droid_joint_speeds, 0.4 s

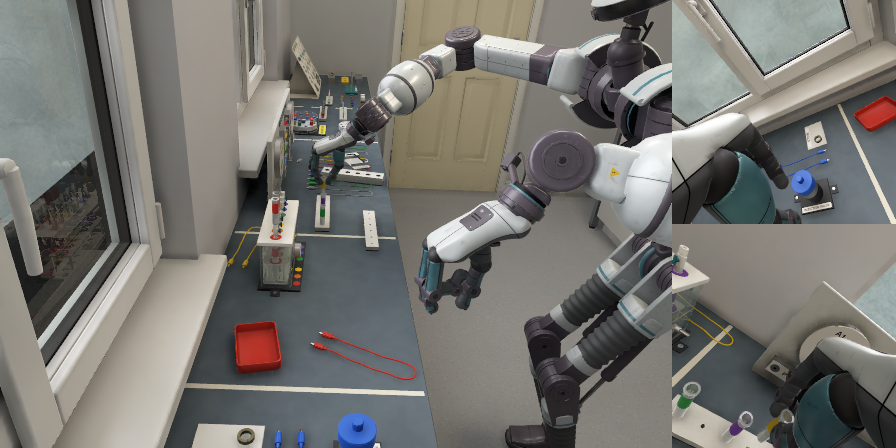R joints 117 48 -112 103 42 -53 74, 815 -220 119, 10 -6 -99, 99 4 10, 3, tips 22 45 153, 34 70 155, 9 67 154. L joints 107 105 -77 120 70 -65 42, 525 625 307, 0 1 -100, -93 -38 0, 15, tips 22 -34 153, 23 -83 155, 9 -54 93. Torso joints 472. Base. Camera 643 1279 777, 8 -88 -48, -99 -11 4

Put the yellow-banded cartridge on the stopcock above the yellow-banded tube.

[0.21, -0.28, 0.12, -0.03, 0.30, -0.28, -0.02, 1.00, -0.002, -0.002, 0.002, 0.000, 0.000, 0.000, 0.000, 0.000, 0.000, 0.00, -0.01, 0.00, -0.01, 0.00, 0.00, 0.00, 0.88, 0.000, 0.000, 0.000, 0.000, 0.000, 0.000, 0.000, 0.000, 0.000, -0.001, 0.000, 0.000, 0.000]
